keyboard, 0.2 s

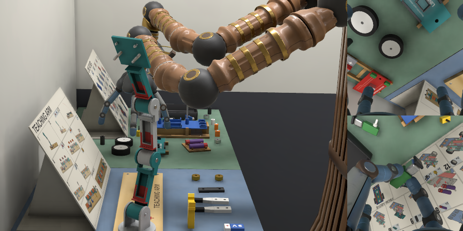R -102 484 2193, -11 99 0, -98 -11 -19, 13, tips 0 -17 178, 117 0 176, 0 15 178, -117 0 176. L -119 540 1863, -5 100 -2, 100 5 2, 195, tips 0 110 179, 110 0 179, 0 -110 179, -110 0 179. Base. Camera 652, 1 27 96, 100 -2 0

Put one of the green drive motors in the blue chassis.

R> d19 r9 s10 i1 q15 l1 x13
